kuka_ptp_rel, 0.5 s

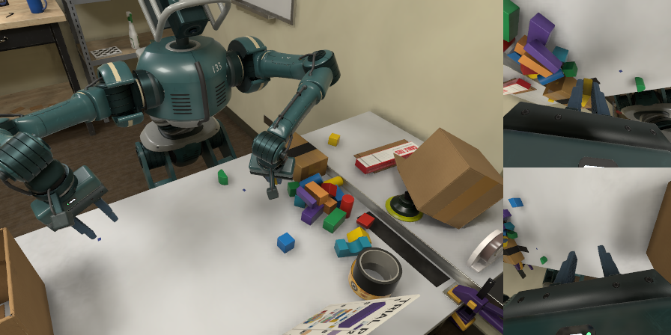R joints 101 66 -81 84 111 -106 15, 452 -371 232, -5 30 -95, 16 -94 -31, 40. L joints 106 9 -113 81 120 -102 20, 412 80 119, -35 36 -86, -71 -70 0, 16. Torso joints 262. Base. Camera 999 -353 744, -67 41 -63, 52 85 0

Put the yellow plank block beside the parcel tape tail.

L: PTP_REL {A1 -6.14, A2 0.31, A3 -3.22, A4 3.18, A5 -1.64, A6 8.93, A7 8.80}
L: GRIP(0.0)
